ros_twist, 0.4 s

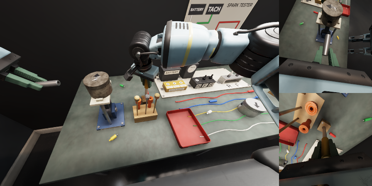R 572 -108 150, 18 -19 -97, 70 72 -2, 23. L 503 285 262, 2 -64 -77, -100 -1 -1, 19. Base. Head -9 46. Camera 214 -12 468, 68 -11 -72, -15 -99 0

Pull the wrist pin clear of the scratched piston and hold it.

right_twist: {linear: {x: -0.001, y: 0.000, z: -0.061}, angular: {x: 0.00, y: 0.00, z: 0.00}}
right_gripper: {position: 0.046}
left_twist: {linear: {x: 0.000, y: 0.001, z: -0.001}, angular: {x: 0.00, y: 0.00, z: 0.00}}
left_gripper: {position: 0.000}
cmd_vel: {linear: {x: 0.000, y: 0.000}, angular: {z: 0.000}}
head: {pan: 0.00, tilt: 0.00}
